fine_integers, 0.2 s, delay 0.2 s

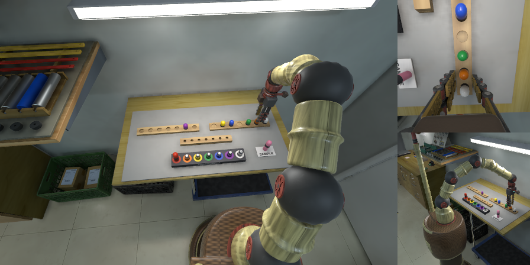R 684 -139 91, 0 0 -100, 99 12 0, 38. Camera 51 192 862, 55 2 -83, 3 -100 0
68416,-13862,9075,-20838,-23492,67,3827

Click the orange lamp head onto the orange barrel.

68474,-13829,7140,-20838,-23490,61,3827
